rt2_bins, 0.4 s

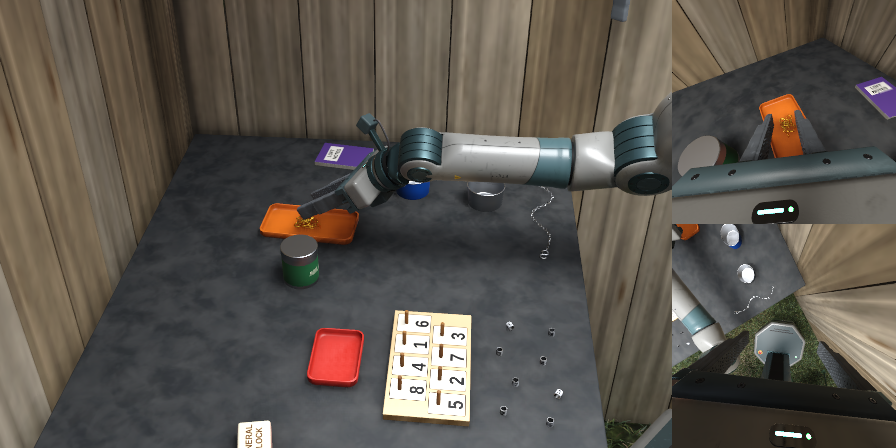R 443 16 1202, 0 0 -100, 0 -100 0, 128. L 760 475 877, 76 25 -60, 32 -95 0, 40. Camera -200 1290 1766, 60 -54 -60, -69 -72 -4

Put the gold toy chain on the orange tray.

0 128 128 128 128 128 128 0 98 117 182 128 128 128 176
